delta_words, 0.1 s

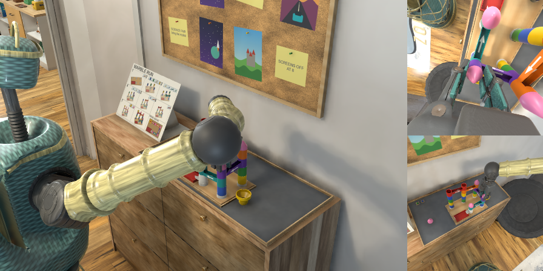R 42 855 1295, 1 100 0, 76 0 65, 34. Base. Camera 1026, -1 49 87, 100 3 0

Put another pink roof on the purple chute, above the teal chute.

R down 2 tipaway 0 close 34 B500500500
